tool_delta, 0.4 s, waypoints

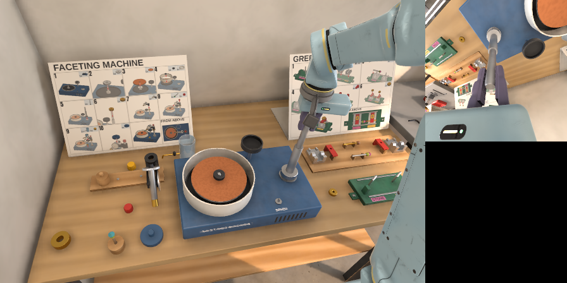R 238 425 488, 0 100 0, -99 0 12, 15. Base. Camera 690, 3 71 70, 100 -4 0

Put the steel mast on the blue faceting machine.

R496498501499500597493 B500500500
